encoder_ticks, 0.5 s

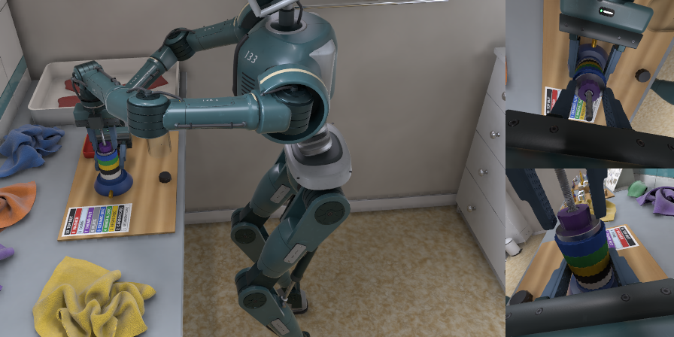R joints 68 28 -96 69 -11 44 -107, 521 25 79, 0 97 -25, 100 0 0, 55. L joints 98 12 -101 74 100 -83 -31, 519 28 152, -1 0 -100, -100 1 1, 41. Torso joints 398. Base. Camera 212 1245 1003, -6 -78 -62, -100 9 -2
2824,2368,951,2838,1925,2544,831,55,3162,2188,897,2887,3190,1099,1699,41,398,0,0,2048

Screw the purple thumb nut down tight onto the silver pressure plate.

2828,2370,950,2842,1924,2542,834,48,3197,2181,846,2887,3237,1130,2427,41,396,0,0,2048
